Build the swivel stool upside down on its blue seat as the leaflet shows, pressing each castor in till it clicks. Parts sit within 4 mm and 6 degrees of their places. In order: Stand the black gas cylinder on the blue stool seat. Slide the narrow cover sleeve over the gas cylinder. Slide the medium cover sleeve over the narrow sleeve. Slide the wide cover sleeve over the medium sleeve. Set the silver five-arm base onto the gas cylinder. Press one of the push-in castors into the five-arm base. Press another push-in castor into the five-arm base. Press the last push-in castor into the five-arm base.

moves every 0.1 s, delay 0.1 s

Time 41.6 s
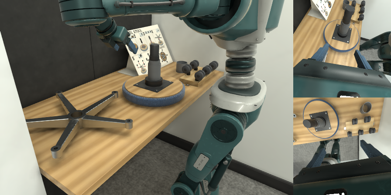C527 R552525540501600500551500586110e624470560 L479562470538570560585499447082e470510364

hold
hold
hold
hold
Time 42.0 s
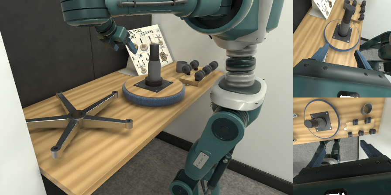C527 R551525540501600500550500587110e623470560 L479562469537571560585499448082e471510363

hold
R501501503501503501485
R502502508503506501500
R504503515506512502500
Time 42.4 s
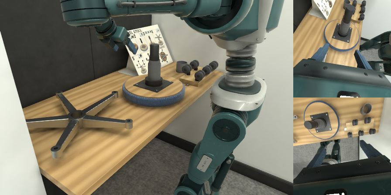C527 R551525541500600501553499585103e624470560 L479562469537571560585499448082e471510363

R506504521508517503500
R508506527510522504500
R510507531512526505500
R510506532512527505500
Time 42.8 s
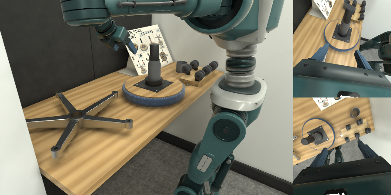C527 R554527550497599512572493569095e628474560 L479562469537571560585499448082e471510363

R510506533512526505500
R511507533512526505500
R513509531511525505500
R513516527509521507500e513521501
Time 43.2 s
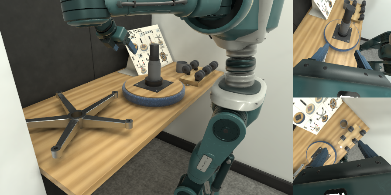C527 R559530566499594533595491529095e633480561 L479562469537571560585499448082e471510363

R512523523506516509500e519518495
R511528519502510510500e523496483
R512532514500505510500e524477473
R513534511499503511500e520477472
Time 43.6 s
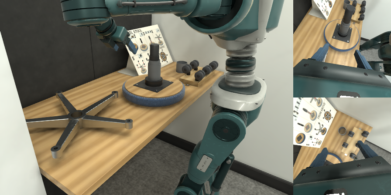C527 R563540575495592540600502508095e641484558 L479562469537571560585499448082e471510363

R514540512498502514500
R515546514497501516500
R516550515496501516500
R515550515497502516500
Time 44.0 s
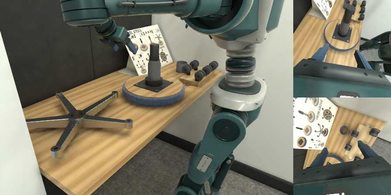C527 R570560582475590536597526503095e649478547 L479562469537571560585499448082e471510363

R510547514499505512500
R504543512500509506500
R496537512503514497500
R488530513505519490500
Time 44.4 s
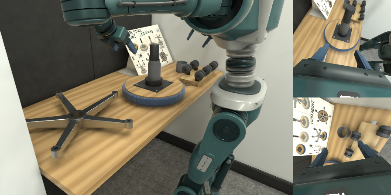C527 R573581588466586539592539493095e650486550 L479562469537571560585499448082e471510363

R483525512507522486500
R481522511508524484500
R480521510508525484500
R480521509507525483500
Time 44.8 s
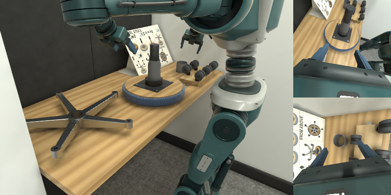C527 R566592593500585553591522465095e635508566 L479562469537571560585499448082e471510363

R480520508507524483500e433547515
R480520507507524483500
R480518506508524483500
R481519503507524483500e430530491
